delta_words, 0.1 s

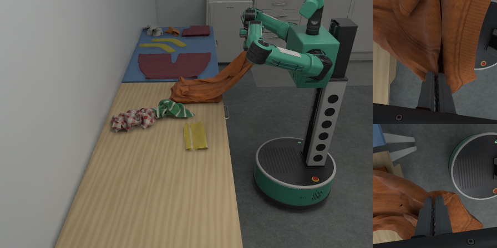R 383 823 2094, -1 100 -1, 100 1 -2, 3. L 377 824 1872, 0 100 1, 100 0 -2, 3. Base. Camera 1896, -2 57 82, 100 3 0

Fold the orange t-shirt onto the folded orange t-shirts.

R right 1 up 3 close 3 L right 1 up 3 away 1 tipaway 0 close 3 B500500500
